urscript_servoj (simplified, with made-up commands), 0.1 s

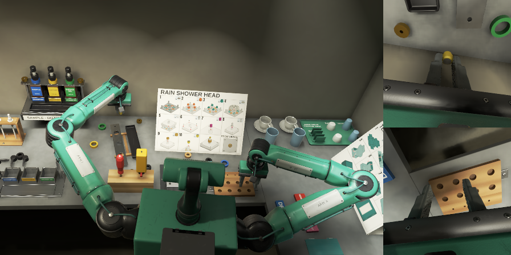R joints 137 63 -112 140 -62 88 -107, 342 -251 115, 1 0 -100, 0 100 0, 50. L joints 109 43 -108 73 96 -77 36, 754 359 81, 26 3 -97, -12 99 0, 17. Torso joints 477. Base. Camera -611 53 1306, 73 -3 -69, 5 -99 9
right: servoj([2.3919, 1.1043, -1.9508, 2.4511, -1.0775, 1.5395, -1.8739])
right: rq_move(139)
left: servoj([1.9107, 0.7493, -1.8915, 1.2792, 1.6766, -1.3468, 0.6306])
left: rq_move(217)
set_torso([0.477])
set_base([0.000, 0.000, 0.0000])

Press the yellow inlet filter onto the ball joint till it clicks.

right: servoj([2.3921, 1.1042, -1.9506, 2.4502, -1.0770, 1.5398, -1.8747])
left: servoj([1.9817, 0.7571, -1.8798, 1.3664, 1.6976, -1.4072, 0.6855])
left: rq_move(255)
set_base([0.000, 0.000, 0.0002])
